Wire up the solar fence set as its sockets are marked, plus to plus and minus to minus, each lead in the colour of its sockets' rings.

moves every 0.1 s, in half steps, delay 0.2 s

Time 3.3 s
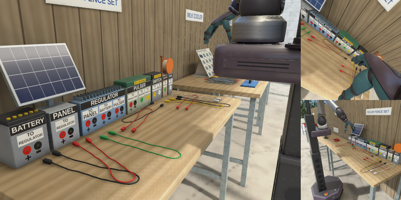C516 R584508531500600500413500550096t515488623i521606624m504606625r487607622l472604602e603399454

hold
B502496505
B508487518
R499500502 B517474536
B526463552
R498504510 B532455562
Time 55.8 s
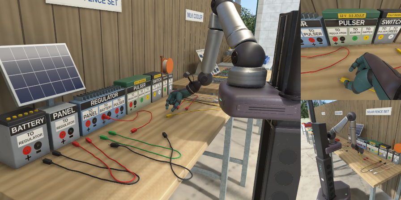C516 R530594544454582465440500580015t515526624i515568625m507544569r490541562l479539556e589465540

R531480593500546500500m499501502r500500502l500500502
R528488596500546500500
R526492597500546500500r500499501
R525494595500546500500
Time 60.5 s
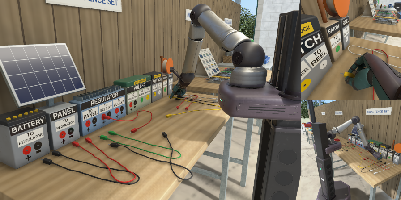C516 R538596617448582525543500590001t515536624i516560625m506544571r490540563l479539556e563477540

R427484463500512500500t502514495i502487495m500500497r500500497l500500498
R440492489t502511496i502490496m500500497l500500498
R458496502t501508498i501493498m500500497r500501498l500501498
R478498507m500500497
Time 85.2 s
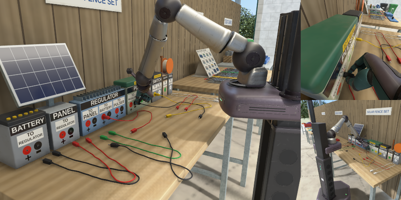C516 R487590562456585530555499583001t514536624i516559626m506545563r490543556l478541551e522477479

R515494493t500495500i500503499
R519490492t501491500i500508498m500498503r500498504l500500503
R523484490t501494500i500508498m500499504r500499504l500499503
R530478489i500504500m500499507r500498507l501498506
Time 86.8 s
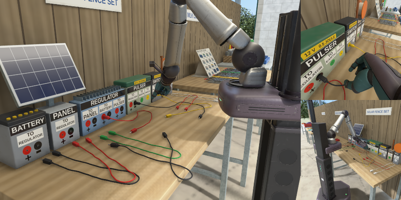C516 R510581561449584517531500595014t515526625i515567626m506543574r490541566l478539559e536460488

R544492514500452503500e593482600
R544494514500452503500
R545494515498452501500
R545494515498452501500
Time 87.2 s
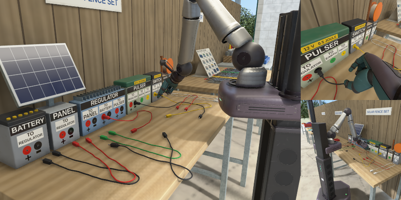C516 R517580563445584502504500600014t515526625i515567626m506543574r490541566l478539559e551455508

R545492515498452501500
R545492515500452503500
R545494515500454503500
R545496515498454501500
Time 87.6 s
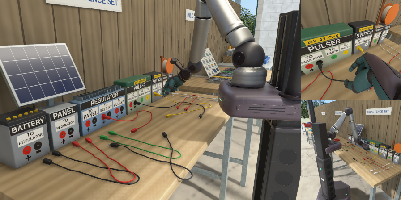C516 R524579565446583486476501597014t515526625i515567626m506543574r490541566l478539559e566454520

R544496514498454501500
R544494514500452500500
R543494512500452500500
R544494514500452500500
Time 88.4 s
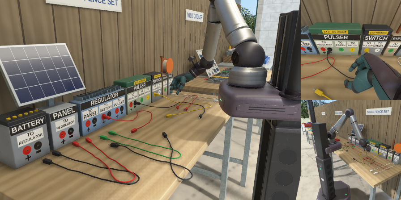C516 R538577569459582461431501573014t515526625i515567626m506543574r490541566l478539559e583458532

R542496510498458501500
R539494510498464501500
R535494508500474500500
R532494508
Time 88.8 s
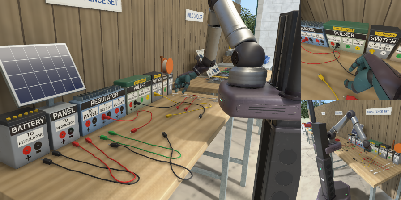C516 R547576572472582449413501550014t515526625i515567626m506543574r490541566l478539559e584463537

R525496506
hold
hold
hold
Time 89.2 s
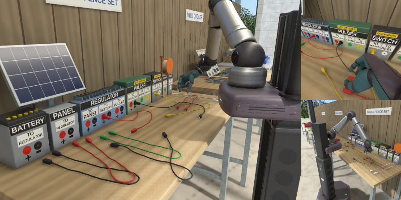C516 R552576573476582447409501542014t515526625i515567626m506543574r490541566l478539559e585465539

R500498497
hold
B500499500
B497492500
B491481500
B484467500
B479456500
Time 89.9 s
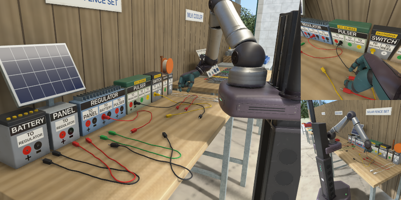C516 R553576574476582447409501542014t515526625i515567626m506543574r490541566l478539559e586465540

B476448500
B474444500
B473442500
B473443501
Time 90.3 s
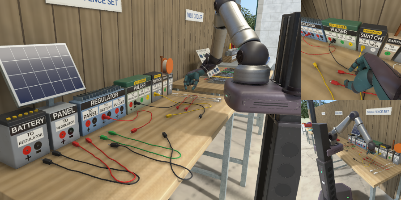C516 R562576586476582447409501542014t515526625i515567626m506543574r490541566l478539559e596465555

B475447501
B478453500
B482462500
B487473500
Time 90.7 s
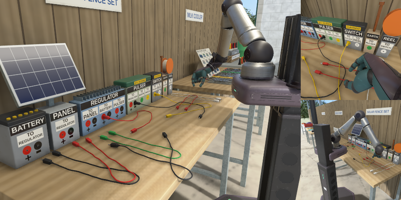C516 R577576608476582447409501542014t515526625i515567626m506543574r490541566l478539559e612465577

B493486500
hold
hold
hold
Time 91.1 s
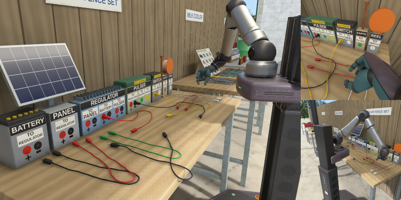C516 R587576622476581447409501542014t515526625i515567626m506543574r490541566l478539559e620465588

hold
hold
hold
hold
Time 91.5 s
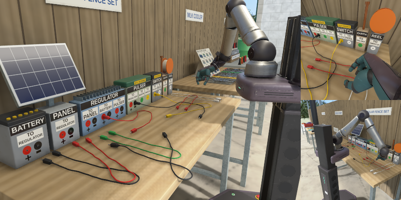C516 R587576621476582447409501542014t515526625i515567626m506543574r490541566l478539559e620465587

hold
R506506495500494500500
R513512494500488500500
R515516493500476500500
R513514494500466500500
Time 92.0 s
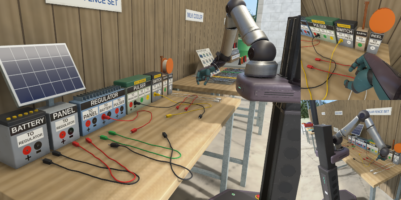C516 R587576621477582447409501541014t515526625i515567626m506543574r490541566l478539559e620465588

R509512495500458500500
R509512495500454500500
R508512494500452500500
R509512493501452502500
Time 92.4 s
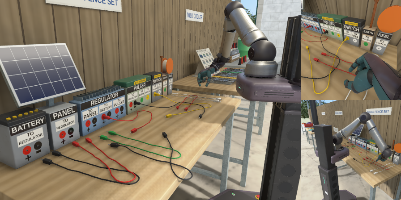C516 R590579621486582444403501525014t515526625i515567626m506543574r490541566l478539559e619470591

R509512493500452500500
R511512494500452500500e485534517
R508512494500452500500
R509512493500452500500
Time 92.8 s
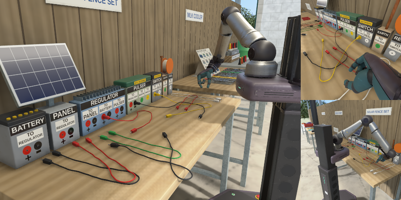C516 R592581620502582442400500497014t515526625i515567626m506543574r490541566l478539559e615476594

R509512493500452500500
R509512493500452500500
R509512493501452502500
R509512493500452500500
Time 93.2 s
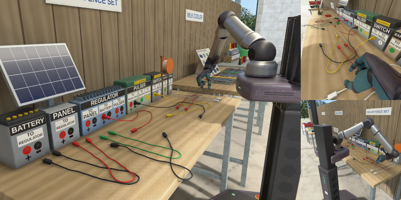C516 R594583619518582445405500469014t515526625i515567626m506543574r490541566l478539559e612481597

R511512491500452500500e453526496
R511512491500454500500e441526490
R510512490500454500500e435526485
R510512490500454500500e435524483
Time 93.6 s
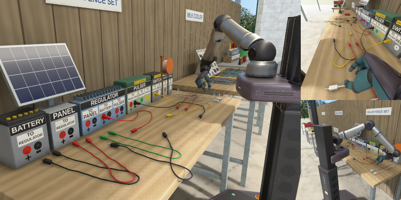C516 R596585618533582453418500443014t515526625i515567626m506543574r490541566l478539559e606486597

R510512490500456500500e438522480
R509508493500462500500e443520479
R509508493500474500500e454516480
R511508494500484500500e467516488
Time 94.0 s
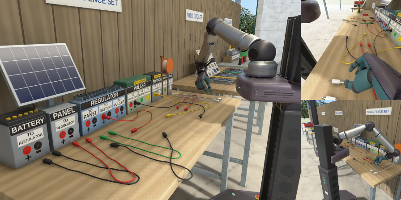C516 R598588617544582463436500423014t515526625i515567626m506543574r490541566l478539559e595490594

R509506495500492500500
hold
hold
hold
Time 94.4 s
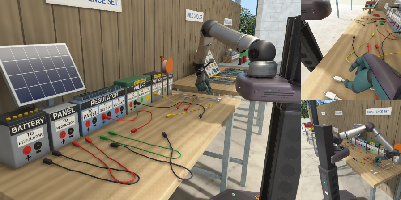C516 R600589617548582469446500416014t515526625i515567626m506543574r490541566l478539559e589492592

R513504490
R526510482501498502500
R541526475e488506494
R549540471501496502500e483520498
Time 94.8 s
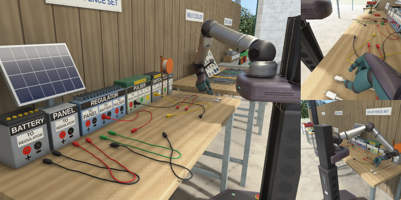C516 R601590616549582469447500415014t515526625i515567626m506543574r490541566l478539559e588492592

R538550477
R522550485
R508538494
R503524498
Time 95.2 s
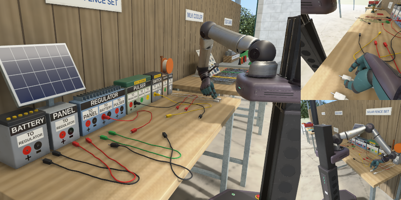C516 R607597612549582470448500415014t515526625i515567626m506543574r490541566l478539559e586494591

R503510498
hold
hold
Rt500506500i500494500
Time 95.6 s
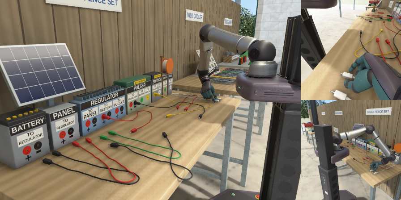C516 R608601612549582470448500414014t515526625i515567626m506543574r490541566l478539559e586498592

hold
Rt500506500i500493500
Rt500506500i501493500
Rt500506500i501493500
Rt499502499i500496499
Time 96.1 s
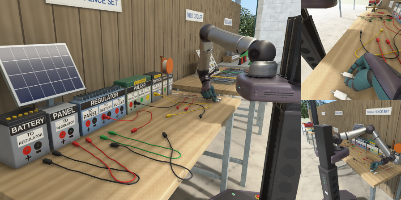C516 R608601612549582470448500414007t515531625i515562626m506543574r490541566l478539559e586498592

Rt500509496i501490496m500500499r500500499l500500499
Rt501516494i503484493m500500497r500500497l501500497
R502498499t501513496i502489496
R502484499t501510497i501491497m500500497r500500497l501501497
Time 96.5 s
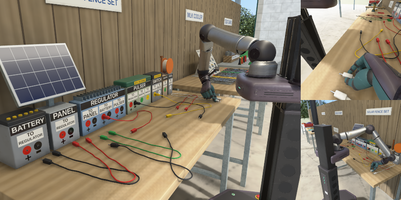C516 R608601612549582470448500414003t515533625i516558626m506543574r490541565l478539559e586498592

R502468499m500500497r500500497
R499440498m500500497l500500498
R499418498500504500500m500500497r500500497l500500498
R498414501500516500500e517442486
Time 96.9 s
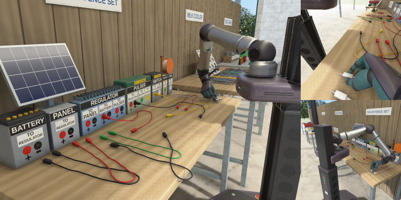C516 R608600612549582470448500414002t515533624i516558626m506543570r490541562l479540556e586497592

R502422503500532500500m500500497r500501497l500501498
R504432505500544500500
R505436503499548498500m500500497l500501498
R502438503500550500500r499501499
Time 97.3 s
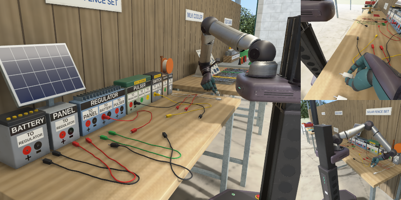C516 R607586613546582467442500419002t515533624i516558626m507544567r491541558l479540553e588488589

R502438503500548500500
R502436503500550500500m500501499r499501499
R504436502500548500500
R504438502500548500500
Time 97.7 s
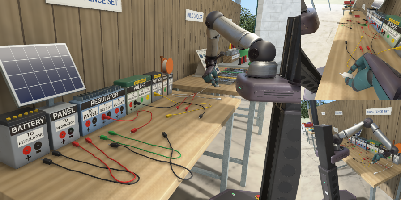C516 R607576613535582455421500439002t515533624i516558626m507544564r490542557l478541551e594481589

R504438502500548500500
R504438502500550500500e533450481
R502436503500550500500
R499438506500550500500
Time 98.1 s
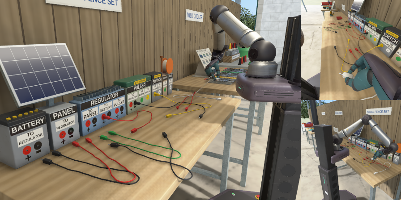C516 R607565614521582447407501464003t515533624i516558626m507545563r490542556l478541551e599473587

R493440508500548500500
R487442513501548502500
R482446516501548502500
R476454521500548500500
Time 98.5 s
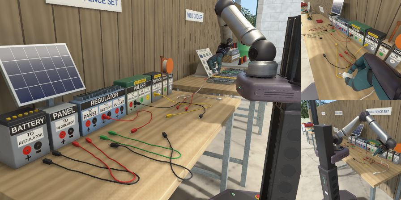C516 R606556614507582443401501489003t515533624i516558626m507545563r490542556l478541551e604465582

R468464528498548501500
R464474531500550500500
R461482534500550500500
R458490534500548500500
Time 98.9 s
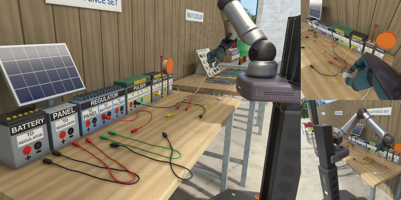C516 R602546619488582444402500521003t515533624i516558626m507545563r490542556l478541551e605459577

R458494534500548500500
R458498534501548502500t502510497m500500499r500501499
R458498534503550500500
R456500532501550502500t503512496i502489496
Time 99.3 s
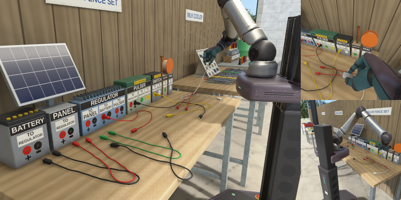C516 R595544624475582448411501545003t515533624i516558626m507545563r490542556l478541551e604456573

R455498533500550500500t502511497i502490497
R455498533500548500500t501513496i502488496
R455498533502548499500t501511497i502490496
R456498532502548499500t500509498i501490497
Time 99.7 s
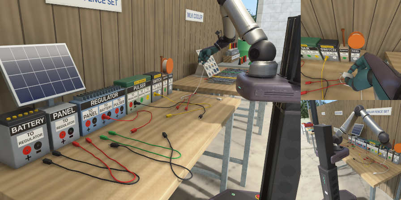C516 R587544631461582458427500569002t516534624i516558626m507545562r490543556l478541551e601453568

R456498532502550499500
R456500532500550500500
R455500533500550500500t501509497
R456506532500548500500t501512496i502488495
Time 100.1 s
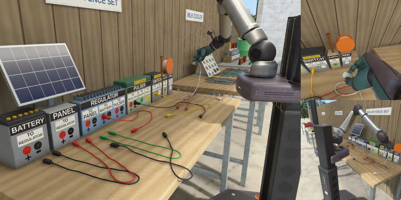C516 R578544637451582471450501586003t516534624i516558626m507545562r490543556l478541551e597451562

R455510530502548499500t502514496i503486495
R458520528502548499500t501511497i502488496
R461530525502550499500t501513496i502486495
R466540522501550502500t501515495i502484494
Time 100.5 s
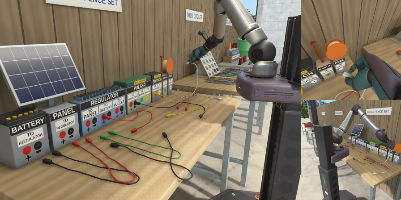C516 R569545645444582488480501598002t516534624i516558626m507545562r490543556l478541551e593450556

R471546518501550502500t501513496i502486495
R479552512500548500500t502515495i503484494
R485554507500548500500t501509498i502490497
R490558503500548500500
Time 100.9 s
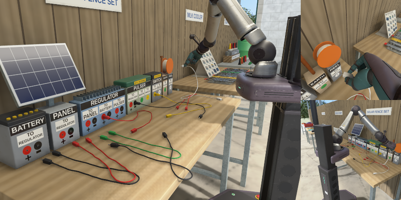C516 R563550649443582503506500600002t516534624i516558626m507545562r490543556l478541551e586453553

R491560502502548499500
R492568503502544499500t501509497
R491580505502536499500
R486600508500524500500e415616496
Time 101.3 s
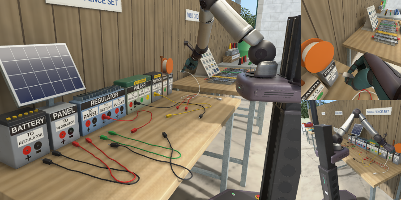C516 R560561652447582521537501593002t516534625i516558626m507545562r490543556l478541551e574461550

R482616512
R471612518
R465594523
R465560523t501510497i501489496
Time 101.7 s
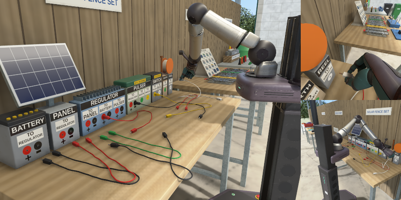C516 R558577653451582529552500585002t516534624i516558626m507545562r490543556l478541551e560479548

R469532519t501509497i501490496
R480510511
hold
hold
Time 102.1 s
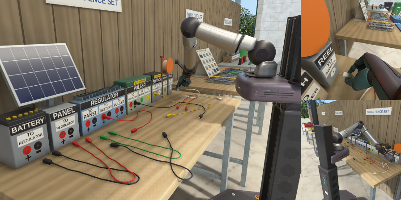C516 R553590657451582529552500585002t516534624i516558626m507545562r490543556l478541551e555492551

hold
hold
hold
hold
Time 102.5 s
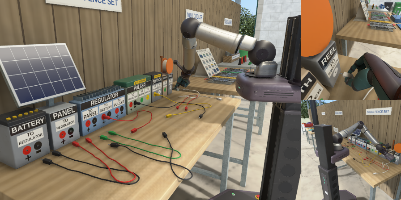C516 R551591658451582529552500585003t516533624i516558625m507545562r490543556l478541551e555492552

hold
R497498505501494502500
R492500509501490502500
R489500512
R489500509
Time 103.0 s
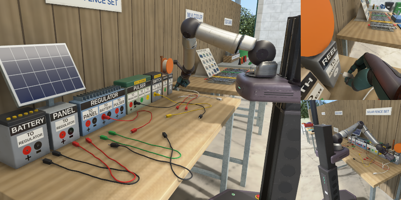C516 R550591658451582529551500586003t516533624i516558625m507545562r490543556l478541551e555492552

R489498506
R491498505
hold
R498498501
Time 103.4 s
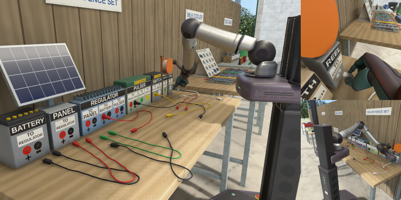C516 R548591660450582528548500587003t516533624i516558625m507545562r490543556l478541551e555493554

hold
hold
R496498501t501513496i502488496
R491498502t501514496i502487496
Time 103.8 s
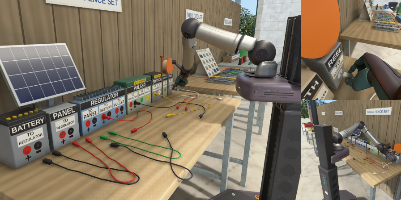C516 R548591660450582528548500588003t516533624i516558625m507545562r490543556l478541551e556493554

R485498504
R482498504t502516495i503484494
R481498505t502518494i504480492
R480498503t503520492i504477490
